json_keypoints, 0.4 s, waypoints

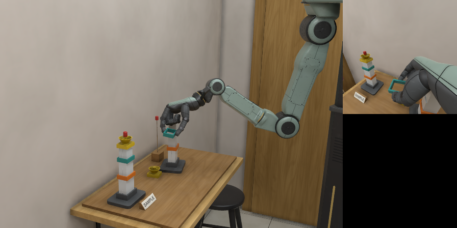R 410 481 223, -19 54 -82, 86 49 13, 22, tips 20 28 149, 20 84 150, 8 54 76, -14 52 67. Camera -685 1492 702, 71 -65 -27, -68 -74 1
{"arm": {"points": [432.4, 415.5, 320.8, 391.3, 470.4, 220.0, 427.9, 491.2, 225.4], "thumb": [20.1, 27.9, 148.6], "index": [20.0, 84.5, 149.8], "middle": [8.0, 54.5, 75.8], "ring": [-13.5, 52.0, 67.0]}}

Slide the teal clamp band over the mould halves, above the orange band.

{"arm": {"points": [487.9, 348.7, 381.6, 455.0, 401.3, 277.9, 476.8, 417.2, 282.7], "thumb": [21.6, 45.7, 144.6], "index": [22.6, 67.8, 145.9], "middle": [8.0, 54.6, 75.8], "ring": [-13.5, 51.2, 67.4]}}
